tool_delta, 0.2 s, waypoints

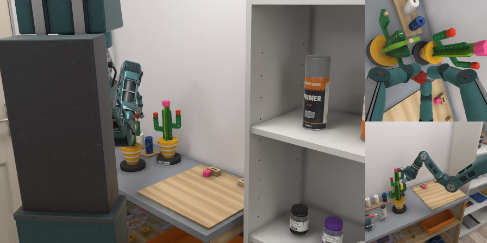R -196 469 1640, 29 77 57, 95 -29 -10, 14, tips 0 -18 152, 9 5 148, -16 9 152. Base. Camera 724, -1 30 95, 100 3 0

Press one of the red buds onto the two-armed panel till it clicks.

R499498502499499499486t500506497i501500500m506495497 B500500500
